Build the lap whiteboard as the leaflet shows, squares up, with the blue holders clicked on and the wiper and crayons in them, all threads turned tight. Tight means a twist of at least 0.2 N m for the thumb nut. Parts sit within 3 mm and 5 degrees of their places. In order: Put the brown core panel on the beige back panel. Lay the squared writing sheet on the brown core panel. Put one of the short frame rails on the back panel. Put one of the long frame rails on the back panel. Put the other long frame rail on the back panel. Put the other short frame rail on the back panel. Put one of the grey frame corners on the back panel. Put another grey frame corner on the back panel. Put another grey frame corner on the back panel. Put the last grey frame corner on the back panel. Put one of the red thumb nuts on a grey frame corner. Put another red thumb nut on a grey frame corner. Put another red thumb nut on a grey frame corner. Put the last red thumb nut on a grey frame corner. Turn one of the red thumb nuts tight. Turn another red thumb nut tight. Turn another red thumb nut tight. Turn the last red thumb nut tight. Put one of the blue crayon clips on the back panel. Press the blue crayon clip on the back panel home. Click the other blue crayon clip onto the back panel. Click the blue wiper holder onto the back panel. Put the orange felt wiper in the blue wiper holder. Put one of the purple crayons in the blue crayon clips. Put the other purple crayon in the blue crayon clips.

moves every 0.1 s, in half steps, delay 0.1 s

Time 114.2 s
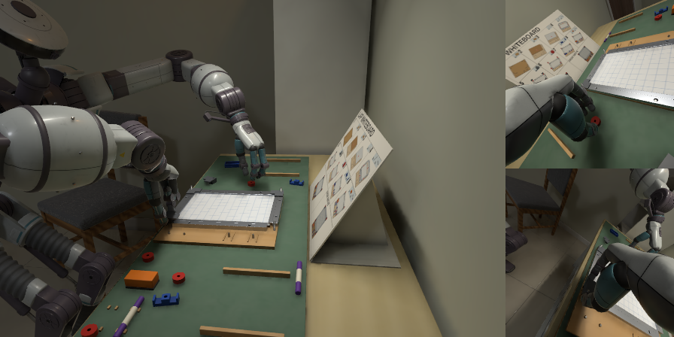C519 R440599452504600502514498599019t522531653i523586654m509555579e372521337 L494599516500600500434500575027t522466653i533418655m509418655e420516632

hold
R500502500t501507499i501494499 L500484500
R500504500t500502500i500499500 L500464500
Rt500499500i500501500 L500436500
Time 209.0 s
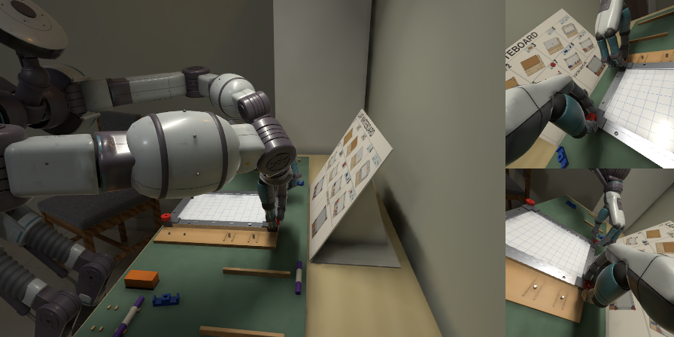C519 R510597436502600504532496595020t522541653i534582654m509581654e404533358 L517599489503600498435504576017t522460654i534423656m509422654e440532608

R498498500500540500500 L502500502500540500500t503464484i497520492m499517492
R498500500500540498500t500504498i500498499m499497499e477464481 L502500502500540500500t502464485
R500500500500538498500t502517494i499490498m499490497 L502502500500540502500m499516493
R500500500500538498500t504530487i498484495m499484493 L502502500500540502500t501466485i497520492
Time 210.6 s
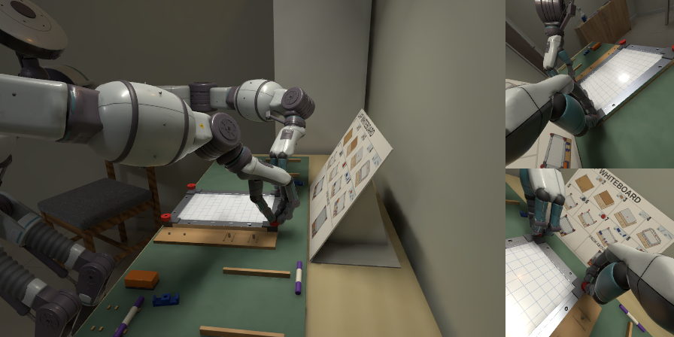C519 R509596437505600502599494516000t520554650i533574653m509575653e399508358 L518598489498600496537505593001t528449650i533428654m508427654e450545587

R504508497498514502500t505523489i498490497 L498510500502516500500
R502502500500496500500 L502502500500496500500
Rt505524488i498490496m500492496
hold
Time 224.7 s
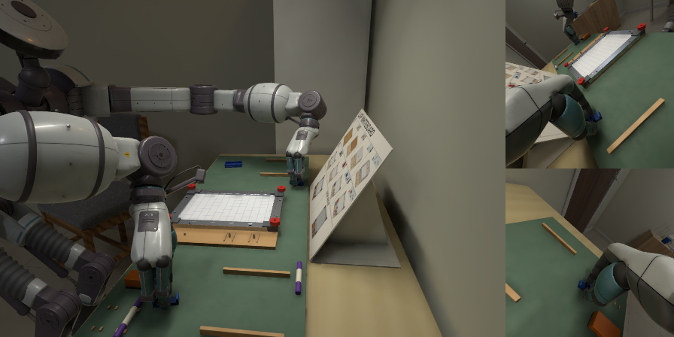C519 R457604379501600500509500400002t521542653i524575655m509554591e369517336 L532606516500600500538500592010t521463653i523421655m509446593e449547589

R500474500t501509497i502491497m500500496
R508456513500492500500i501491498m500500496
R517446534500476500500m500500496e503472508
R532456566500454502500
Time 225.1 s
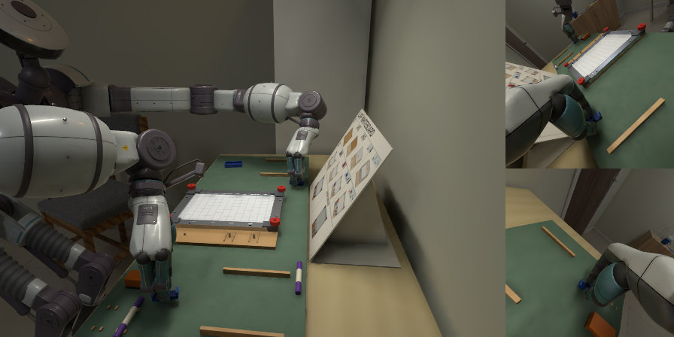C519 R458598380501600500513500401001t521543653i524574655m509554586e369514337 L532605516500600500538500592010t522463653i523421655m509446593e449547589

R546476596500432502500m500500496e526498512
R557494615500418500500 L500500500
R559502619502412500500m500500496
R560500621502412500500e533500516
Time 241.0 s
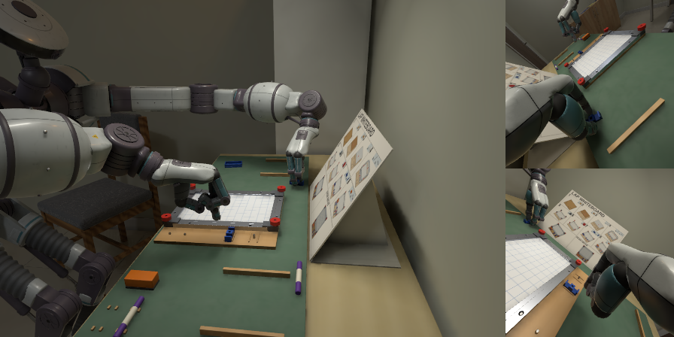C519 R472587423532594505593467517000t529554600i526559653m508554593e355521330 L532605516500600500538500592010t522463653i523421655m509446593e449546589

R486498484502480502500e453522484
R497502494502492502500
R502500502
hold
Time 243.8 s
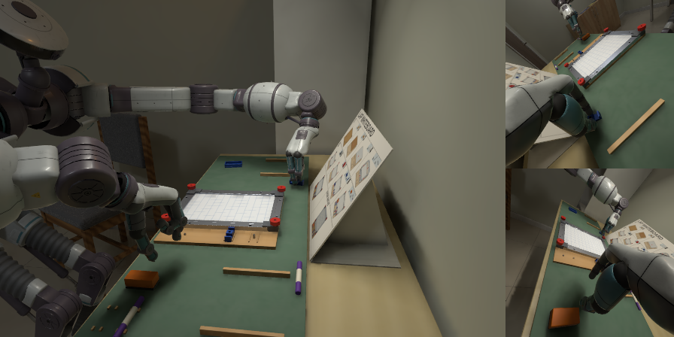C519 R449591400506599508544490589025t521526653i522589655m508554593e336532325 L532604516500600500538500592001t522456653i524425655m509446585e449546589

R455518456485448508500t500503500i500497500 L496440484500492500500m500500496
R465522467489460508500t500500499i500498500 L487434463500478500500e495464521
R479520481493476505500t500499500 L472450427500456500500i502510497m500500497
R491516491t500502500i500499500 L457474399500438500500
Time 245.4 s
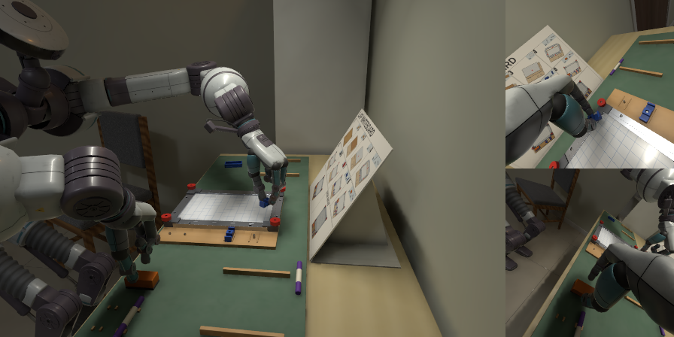C519 R442597392501600500515500599020t521530653i523586655m508554593e338532326 L504591447498600500412499548001t521457653i524425655m509445579e453525572

R498502498 L457518393502438498500e518500358
L468532418501452496500e510508383
L482536456502472498500e504510429
L494530485
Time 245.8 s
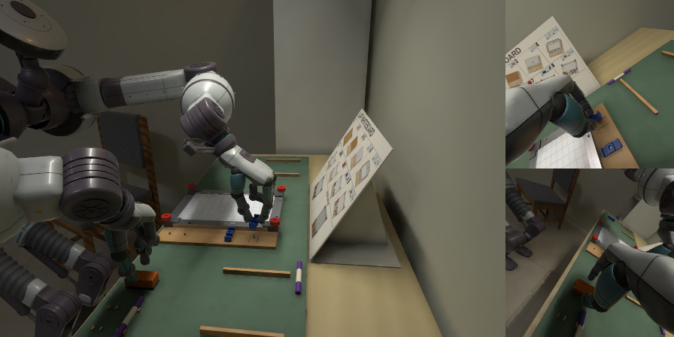C519 R441597392501600500516500599020t521530653i523586655m508554593e338532325 L497596430499600500401499516001t521457653i524425655m509445579e456526549

L500516500502498498500
L498508500
L498504498
L500502498500500500500
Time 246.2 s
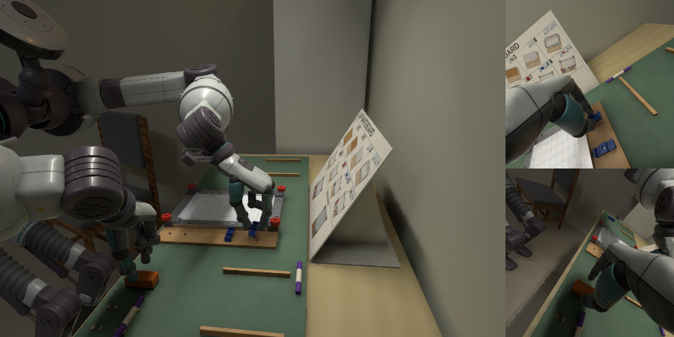C519 R441597392501600500516500599020t521530653i523586655m508554593e338532326 L497599430500600500401500515001t521457653i524425655m509445579e456527548

Lt503491498i501509497
hold
hold
hold
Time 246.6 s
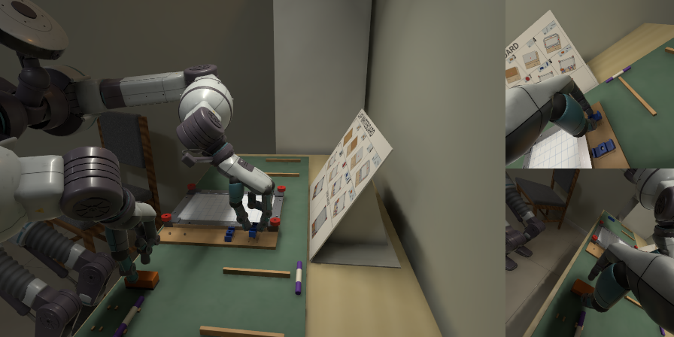C519 R441597392501600500516500599020t521530653i523586655m508554593e338532325 L497599430500600500401500515001t523457654i524426655m509445579e456528548

hold
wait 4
L498504502499498496500
L497510505497498492500
L496520503
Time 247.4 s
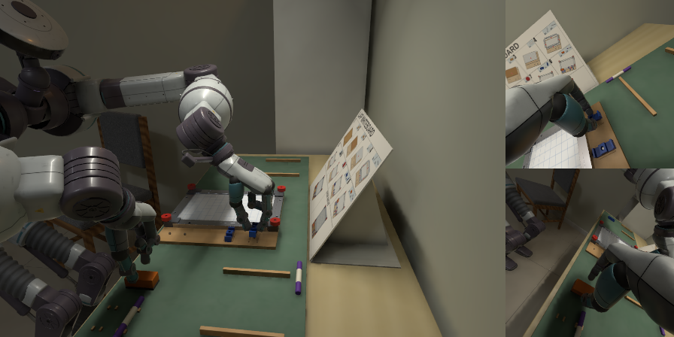C519 R441597392501600500516500599020t521530653i523586655m508554593e338532325 L497599430502600500401502514001t523457654i524426655m509445579e456528549

L500524502
L500518500
Lt500490497
hold
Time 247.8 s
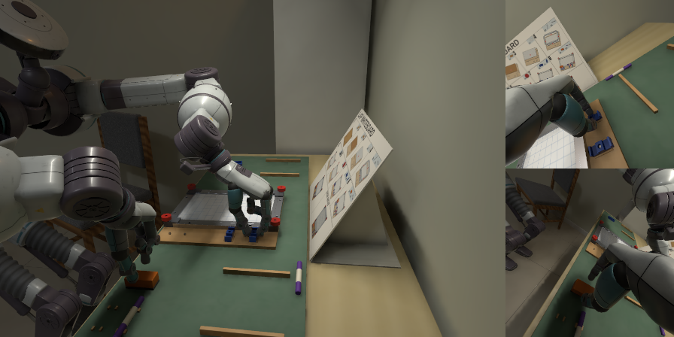C519 R441597392501600500516500599020t521530653i523586655m508554593e338532325 L497603430503600499401504514001t523457654i524426655m509445579e456530549

hold
Lt502482494i503518494m500500502
L500502500t504470487i505529487
L500504500t505464484i507536483m500500501
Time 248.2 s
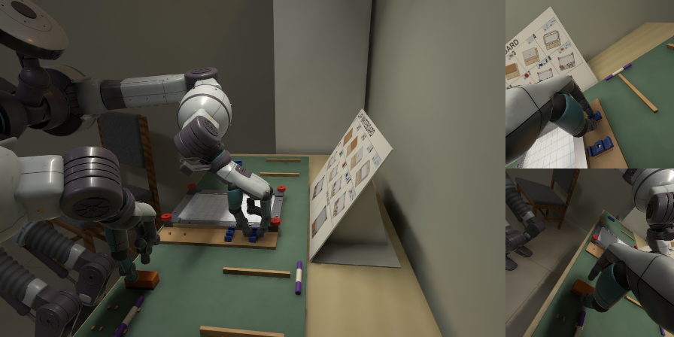C519 R441597392501600500516500599020t521530653i523586655m508554593e338532325 L497603430503600499401504514001t522456653i524426655m509445580e456530549

L500508498m500500499
L502512498500494500500t504464484i505536482
L502516500500492500500i507536483
L500520500502504500500e500502500
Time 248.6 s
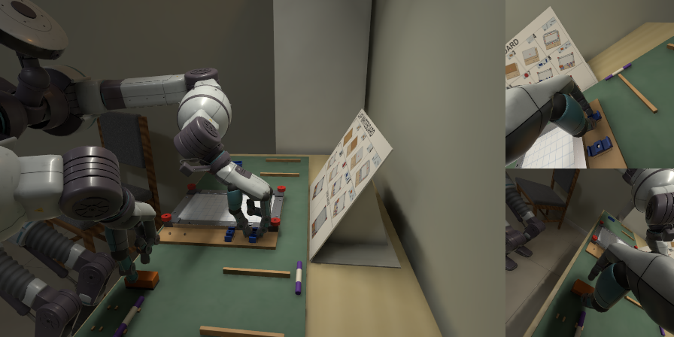C519 R441597392501600500516500599020t521530653i523586655m508554593e338532325 L497603430504600499401504511000t521455653i524426654m509445579e456531548

L502524502502516500500e500502514
L502524502500510502500
L502526502500496502500
hold
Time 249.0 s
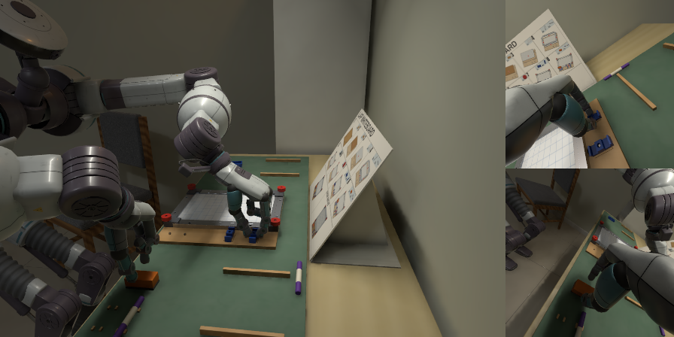C519 R441596392501600500516500599020t521530653i523586655m508554593e338532326 L497603430504600498401504516000t522455653i524426654m509445579e456531549

hold
hold
hold
L502512500
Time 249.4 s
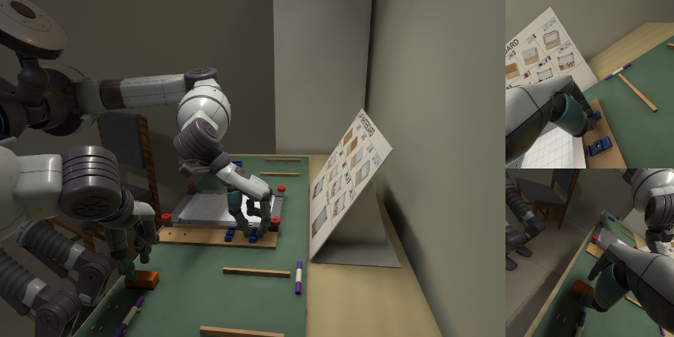C519 R441597392501600500516500599020t521530653i523586655m508554593e338532325 L497603430504600498401505514000t522455653i524426654m509445579e456531549

L502500500
L502498500
hold
hold
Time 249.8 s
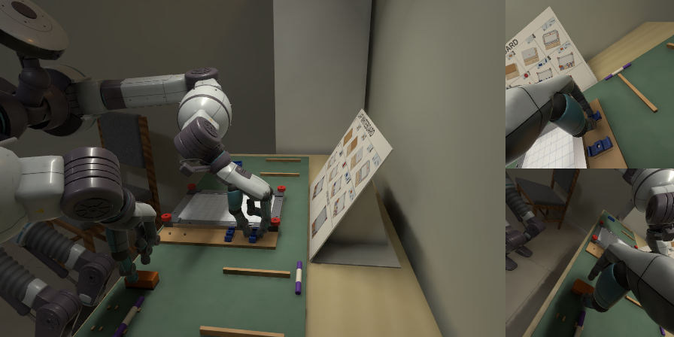C519 R441597392501600500516500599020t521530653i523586655m508554593e338532325 L497603430504600499401504514000t522456653i524426655m509445579e456530549

Lt503472489i505527489
Lt501490497i502510497
Lt500501500i500499500
hold
hold
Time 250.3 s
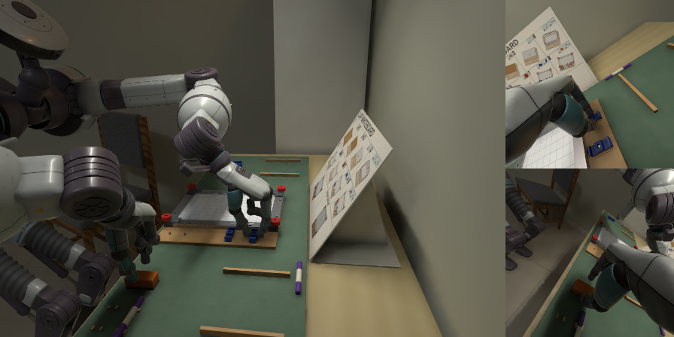C519 R441597392501600500516500599020t521530653i523586655m508554593e338532325 L497603430504600499401504514003t522458653i524424655m509445579e456530549

Lt500500499i499500500
Lt500502500i499498500
L500498500t500506500i499495500m500500502
L500484500t500506500i499494500m500503505
L499468504t500504500i500497500m500501509e499478504
L497456519t500501500i500501500m500500505e497468523
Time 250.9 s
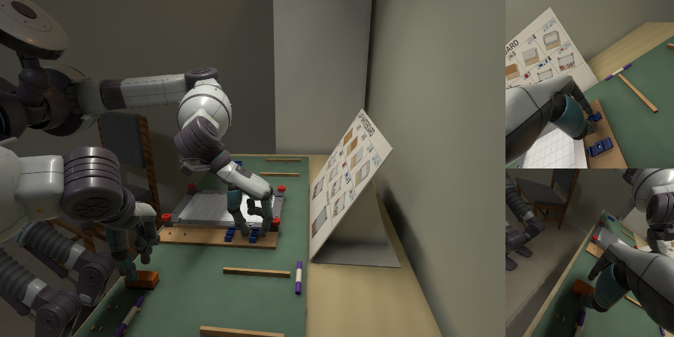C519 R441597392501600500516500599020t521530653i523586655m508554593e338532325 L497601430504600499401504514010t522464653i523419655m509446583e456528549

L493458537t500499500i500502500m500500503e497472537
L490470558500498502500m500500503e496482555
L489486566e495490561
L493494553500498500500e495494549
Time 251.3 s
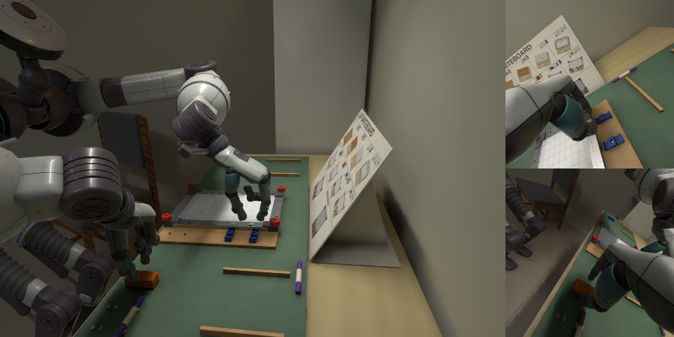C519 R441597392501600500516499599020t521530653i523586655m508554593e338532325 L495594439504600499401504513009t522463653i523420655m509447588e455524560

L495500535m500500503e496498531
L498500514
Lm499500503
Lm499499502
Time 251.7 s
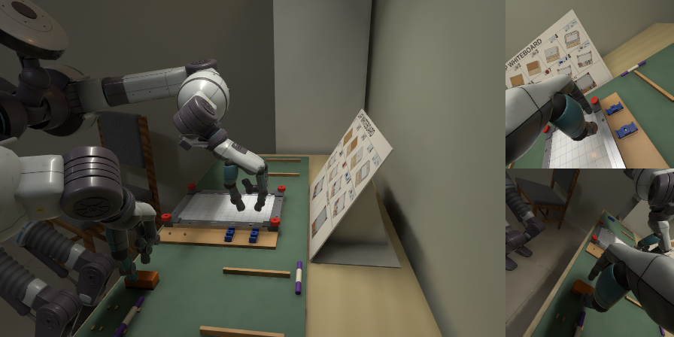C519 R441597392501600500516500599020t521530653i523586655m508554593e338532325 L495593445504600499401504513009t522463653i523421655m509447591e454524564

hold
L501500504t500501500i500499500
L497500521t500505500i500495500
L492500546500498502500t500508500i499492500
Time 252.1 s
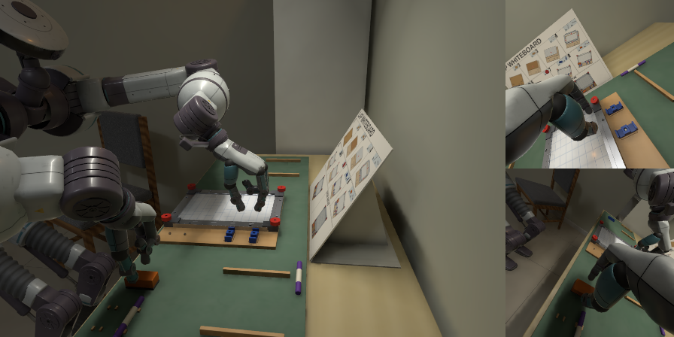C519 R441597392501600500516500599020t521530653i523586655m508554593e338532325 L495593446504600499401504513010t522464653i523420655m508446593e454524565

L489502578500496502500t500511500i499489500e486496573
L485502605t500512500i498489500e478496598
L481500622500496500500t500512500i499489500e468496618
L480500628500496502500t500512500i499489500e461498621
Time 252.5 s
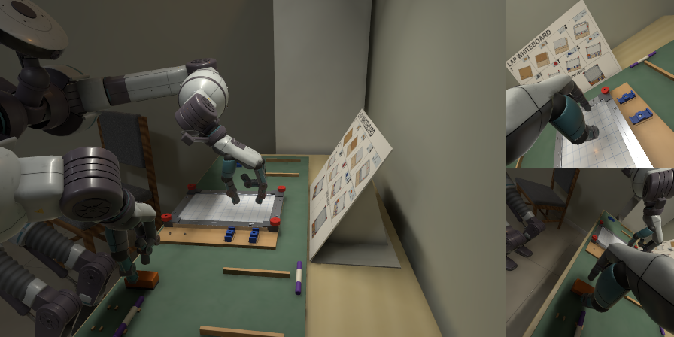C519 R441597392501600500516499599020t521530653i523586655m508554593e338532325 L492594463503600499401504511029t521476653i522408655m508446593e450524584

L480500630t500511500i500489500e452498620
L480502632503496504500t500508500e445500623
L480502632e438502618
L480500630501496504500e431506613
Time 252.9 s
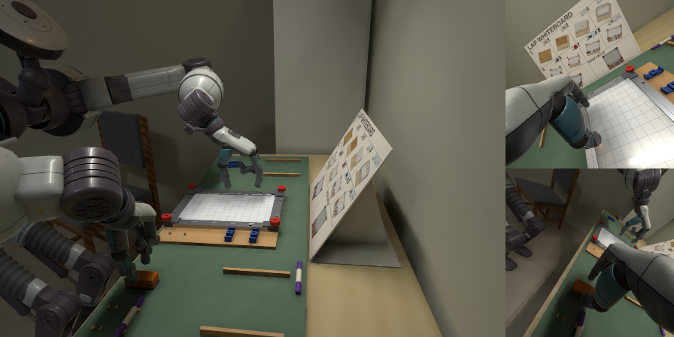C519 R441597392501600500516499599020t521530653i523586655m508554593e338532325 L488594490503600499400503508047t521488653i522396655m508446593e439524609

L480500630501496504500e423508612
L480500630500496502500e414506609
L480502630502496502500e410512604
L480502630502496502500e401510601
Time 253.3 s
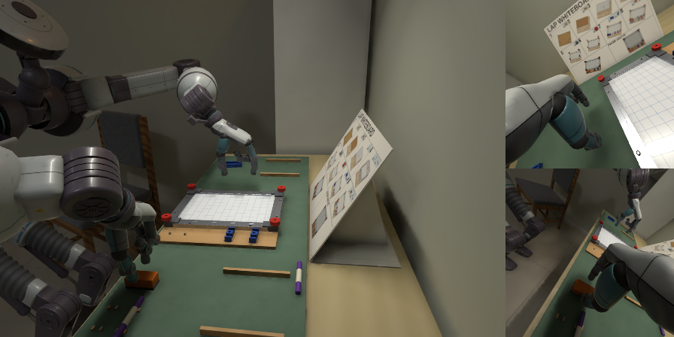C519 R441597392501600500516499599020t521530653i523586655m508554593e338533325 L484594516502600499400502506048t521489653i522396655m508446593e422526632

L480502630501496504500e396514592
Re500492500 L480500630500496502500e389516588
L478502630500496502500e384518581
L480502628500496502500
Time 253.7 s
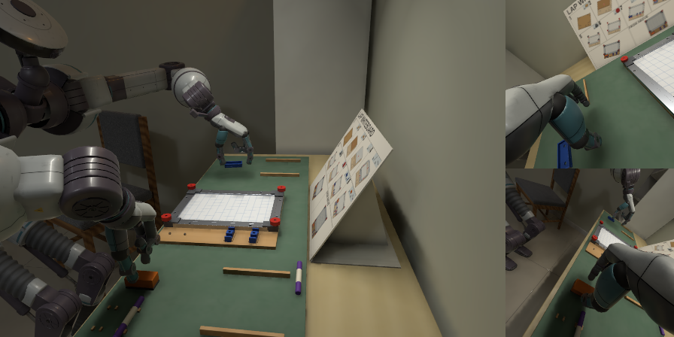C519 R441597392501600500516499599020t521530653i523586655m508554593e338532326 L479594543501600500400501503048t521489653i522396655m508446593e399529651

L482504618500496502500
L484514601500496502500
L491522566
L496524531
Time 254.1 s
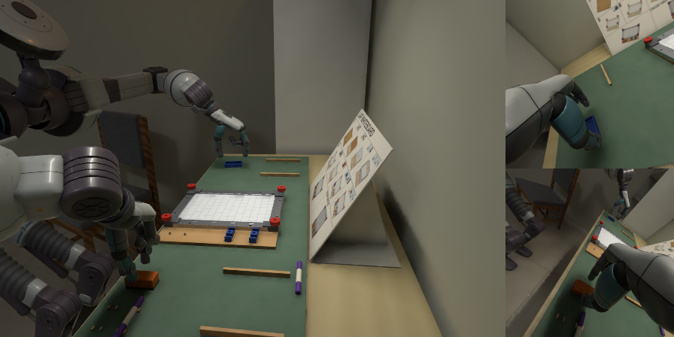C519 R441597392501600500516499599020t521530653i523586655m508554593e338532326 L476596566500600499400500500048t521489653i522396655m508446593e380534661

L499518508
L500508502
hold
L500500500
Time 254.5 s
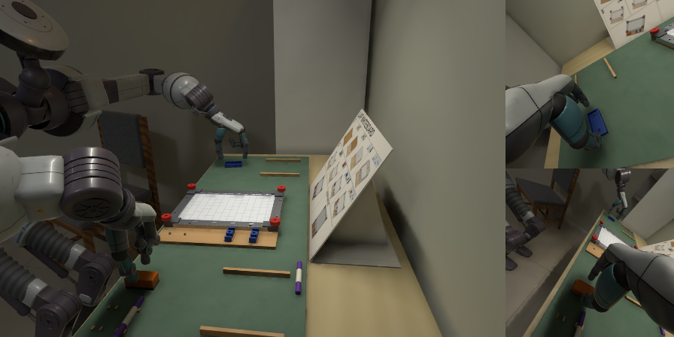C519 R441597392501600500516500599020t521530653i523586655m508554593e338532326 L476599568500600500400500500048t521489653i522396655m508446593e379534661

hold
hold
L502516498
L502530498502500500500
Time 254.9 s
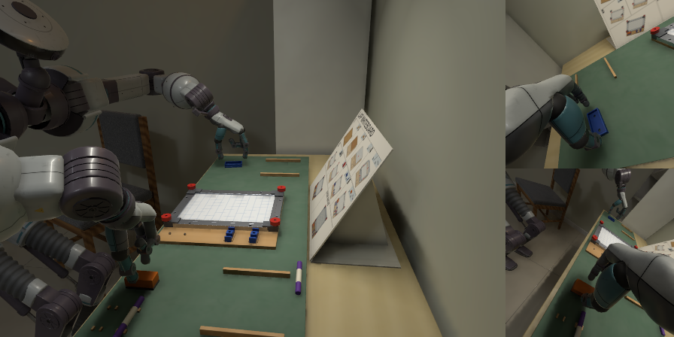C519 R441597392501600500516500599020t521530653i523586655m508554593e338532326 L476600568500600500400500500048t521489653i522396655m508446593e379535661

L500534500
L500526500
L500514500
hold
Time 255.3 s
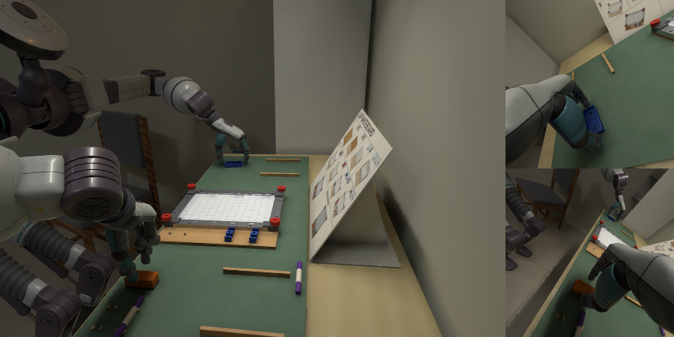C519 R441597392501600500516500599020t521530653i523586655m508554593e338532326 L476605568500600501400500500048t521489653i522396655m508446593e380536660

hold
hold
R500512500
R498524498
R498526498
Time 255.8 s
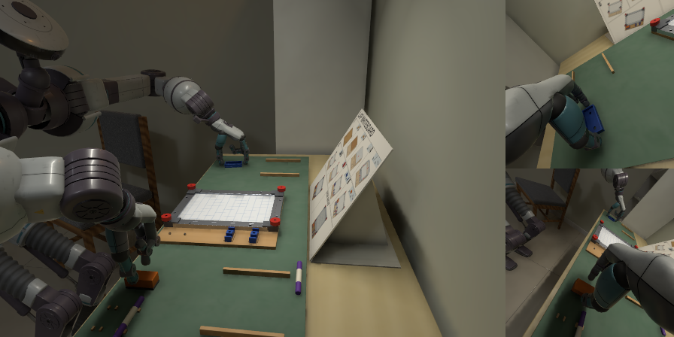C519 R441599392501600500516500599020t521530653i523586655m508554593e338532326 L476605568500600501400500500048t521489653i522396655m508446593e380536660

R500518500
R500510500
R500504500
hold
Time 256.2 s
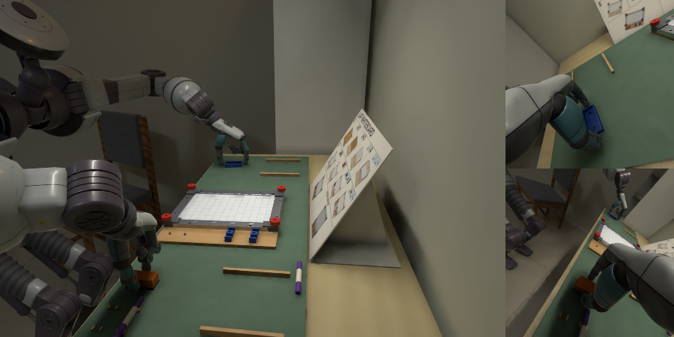C519 R441602392501600500516500599020t521530653i523586655m508554593e338533325 L476605568500600501400500500048t521489653i522396655m508446593e380536660

hold
Lt500494500i500502500
Lt500493500i500503500
hold
Lt500495500i500503500
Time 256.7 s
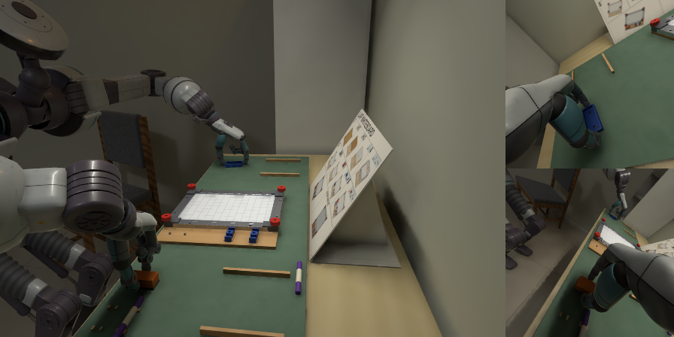C519 R441602392501600500516500599020t521530653i523586655m508554593e338533325 L476605568500600501400500500042t521484653i522397655m508446593e380536660

Lt500499500i500501500
Lt500496500i500505500m500500498
Lt501493499i501509499m501501496
Lt501492499
L500492500t501490499i501510499m500500496
L500476500t500489499m500500496
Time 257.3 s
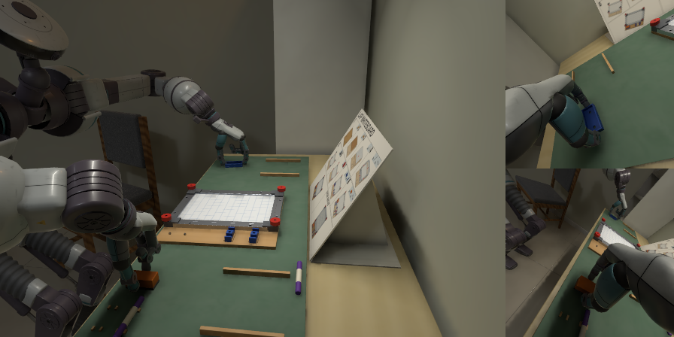C519 R441602392501600500516500599020t521530653i523586655m508554593e338533325 L476605568500600501400500500040t522483653i522399655m509446589e380536660

L500452498m500500496e500484500
L499430494m500500496
L494424471
L486438433500502502500m500500496
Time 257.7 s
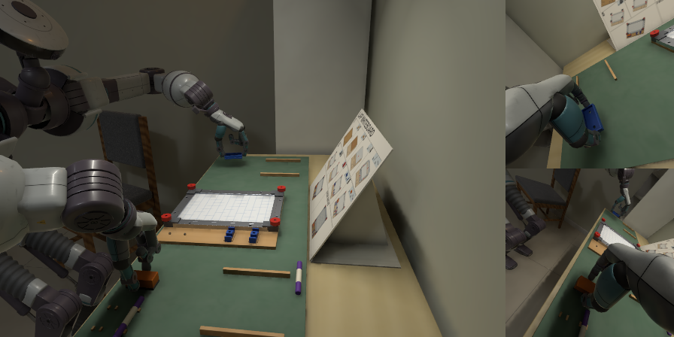C519 R441602392501600500516500599020t521530653i523586655m508554593e338533326 L475592566500600500400500500040t521483653i522399655m509446584e380532660

L481460398
L479482380502504502500m500500496e598470452
L476496376500504500500e601470441
L476500376500504500500e604470433
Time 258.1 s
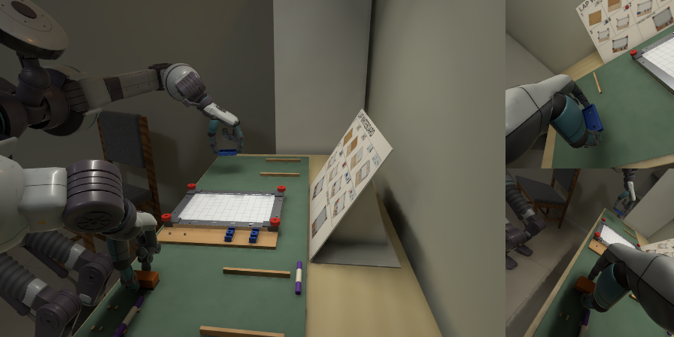C519 R441602392501600500516500599020t521530653i523586655m508554593e338532326 L471587543500600501400500503040t521483653i522399655m509446580e398527651

L474500376500504500500m500498499e606474422
L474500374500504500500e605476414
L474500374500504500500e602476407
L476500374500506500500e597482397
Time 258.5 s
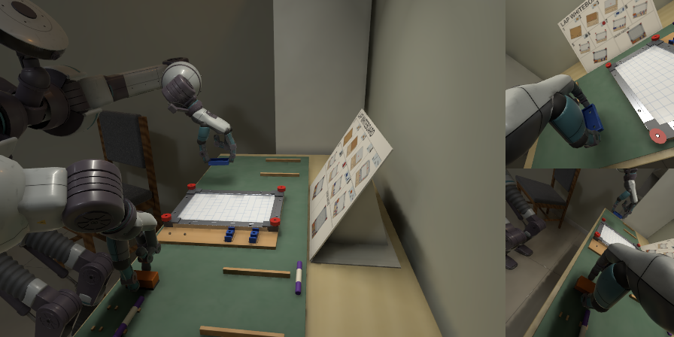C519 R441602392500600500516500599020t521530653i523586655m508554593e338533326 L466587518500600501400500505041t521483653i522399655m509444579e420522633

L476500376e593482388
L474502376498504502500e585484387
L474500376498504500500e578486378
L476500376498504500500e569488377
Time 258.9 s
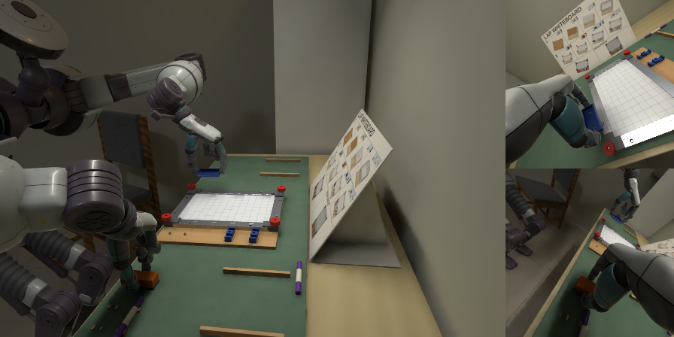C519 R441602392501600500516500599020t521530653i523586655m508554593e338533326 L461587492499600500400499508041t521483653i522399655m509444579e438518610

L476500376500504500500e563486372
L476498376500504500500e554488371
L474500376500504500500e546494370
Re498508500 L474500374498504500500e538498367
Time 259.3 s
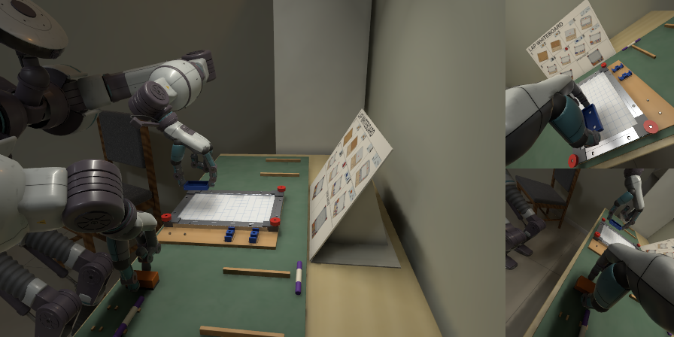C519 R441602392500600500516500599020t521530653i523586655m508554593e338532326 L455587467499600501401499511041t521483653i522399655m509444579e449516582

L474500374498504498500e530500369
L474508376498504498500e522506368
L479522394500504498500e514512387
L483550426500504500500e511532420
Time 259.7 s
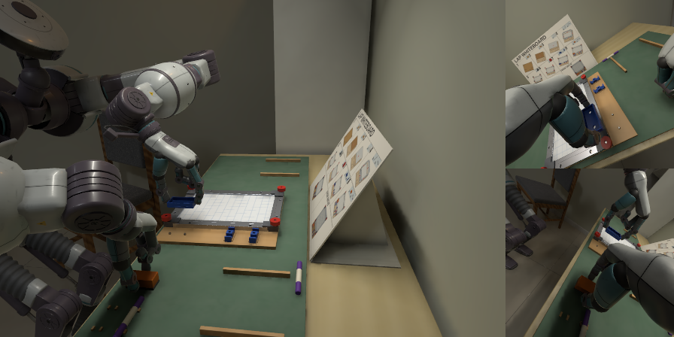C519 R441602392501600500516500599020t521530653i523586655m508554593e338533326 L450589442500600501401499513041t521483653i522399655m509444579e454517556

L490560459e507538452
L496552486e505532481
L504522497
L500514502
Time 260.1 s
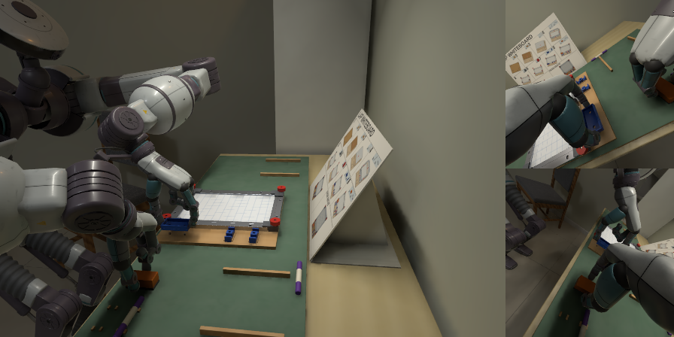C519 R441602392500600500516500599020t521530653i523586655m508554593e338534325 L449599436499600501401499514041t521483653i522399655m509444579e455522549

L498506500
hold
L500502500
hold
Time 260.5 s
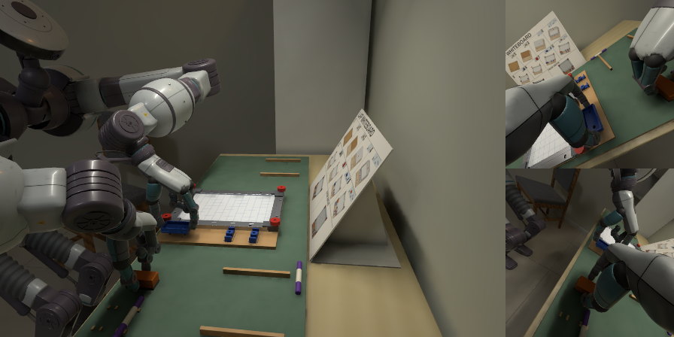C519 R441602392501600500516500599020t521530653i523586655m508554593e338534325 L449599436499600500401499514041t521483653i522399655m509444579e455523549

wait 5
Lt502490499
hold
hold
L498504500500498498500
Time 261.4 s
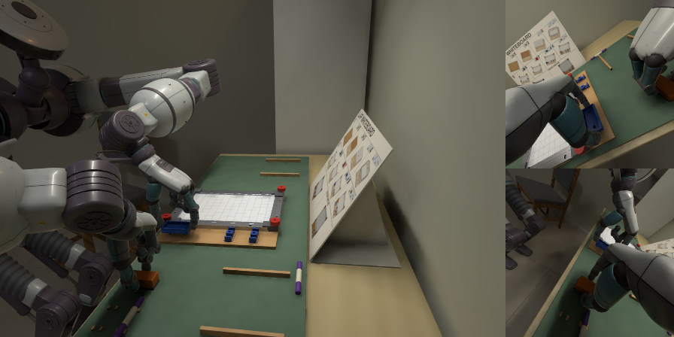C519 R441602392501600500516500599020t521530653i523586655m508554593e338534325 L449599436499600500401499514041t522483653i522399655m509444579e455523549

L496510501
L496516501
L500516502
L500510502
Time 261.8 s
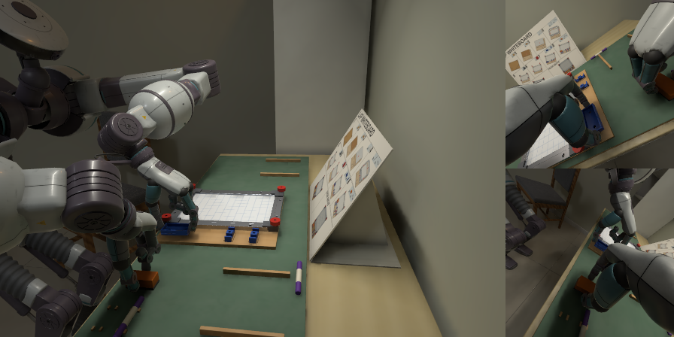C519 R441602392501600500516500599020t521530653i523586655m508554593e338534325 L448602436500600500401500514041t522483653i522399655m509444579e455525549

hold
hold
hold
L500502500t500480497i501519498m500501501
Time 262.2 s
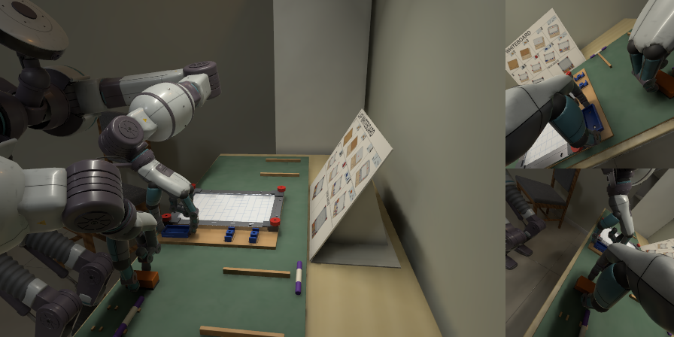C519 R441602392501600500516500599020t521530653i523586655m508554593e338534325 L449602437500600500401500513041t522483653i522399655m509444579e455525549

L500506500t501467494i503531495m500501502
L500510500t502460491i505538492m500500501
L500512500i506539492m500499500
L502518500t503460490i506540491m500499499
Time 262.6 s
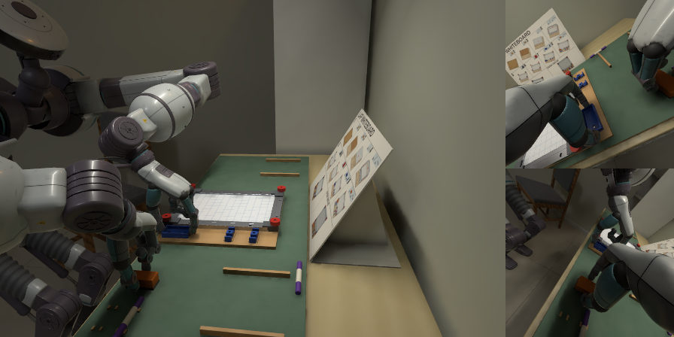C519 R441602392501600500516500599020t521530653i523586655m508554593e338533325 L448603437500600500401500513039t521481653i521400654m509445580e455526549

L502524500m500500499
L502530500
L502532500e502510498
L502534502
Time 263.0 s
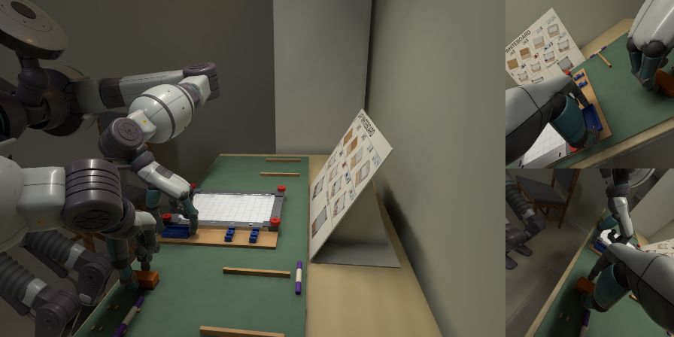C519 R441601392501600500516500599020t521530653i523586655m508554593e338534325 L448604436501600500401501513038t521481653i521400654m509444579e456526549

hold
hold
L502516502
L502500502
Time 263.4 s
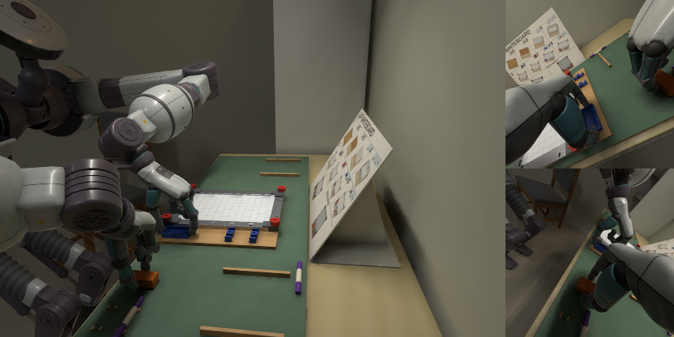C519 R441601392501600500516500599020t521530653i523586655m508554593e338534325 L448603437500600500401500513038t521481653i521400654m509444579e456526549

L502498500
hold
hold
hold
